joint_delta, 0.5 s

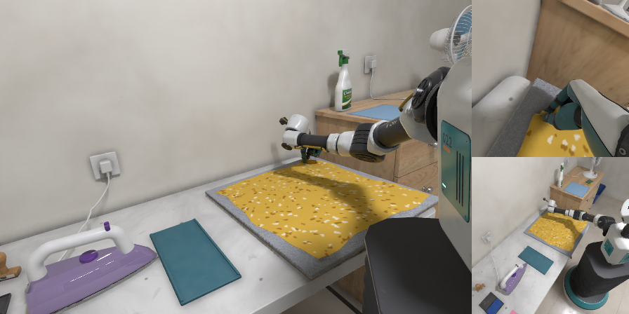R joints 26 57 52 12 -82 111, 330 -807 42, 19 -19 -96, -67 -74 1, 0, tips 15 40 125, 16 53 126, 6 44 64, -10 41 57, -21 41 52. Torso joints 241. Camera 255 386 491, 30 -90 -33, -95 -28 -9

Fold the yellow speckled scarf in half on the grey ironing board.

R479542569516463491500t504535483i507468482m500500499r499501500l500501499
